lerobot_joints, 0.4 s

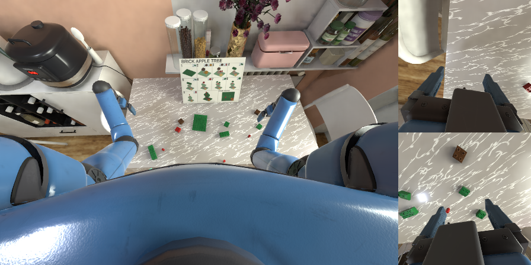R joints 30 15 94 0 -110 -30, 464 -438 124, 0 0 -100, 0 -100 0, 94. L joints 26 27 77 0 -104 -26, 540 445 125, 0 0 -100, 0 -100 0, 94. Torso joints 722. Base. Camera 87 -2 853, 38 -1 -92, -3 -100 0
{"right_j1.pos": 30.1, "right_j2.pos": 15.4, "right_j3.pos": 94.1, "right_j4.pos": 0.0, "right_j5.pos": -109.6, "right_j6.pos": -30.1, "right_grip.pos": 100, "left_j1.pos": 26.5, "left_j2.pos": 26.8, "left_j3.pos": 76.8, "left_j4.pos": 0.0, "left_j5.pos": -103.6, "left_j6.pos": -26.5, "left_grip.pos": 100, "t1.pos": 722.0, "forward.pos": 0.0, "left.pos": 0.0, "turn_left.pos": 0.0}

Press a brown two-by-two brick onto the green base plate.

{"right_j1.pos": 30.0, "right_j2.pos": 15.6, "right_j3.pos": 95.1, "right_j4.pos": 0.0, "right_j5.pos": -110.7, "right_j6.pos": -30.0, "right_grip.pos": 100, "left_j1.pos": 26.5, "left_j2.pos": 26.9, "left_j3.pos": 77.8, "left_j4.pos": 0.0, "left_j5.pos": -104.7, "left_j6.pos": -26.5, "left_grip.pos": 100, "t1.pos": 707.6, "forward.pos": 0.0, "left.pos": 0.0, "turn_left.pos": 0.0}
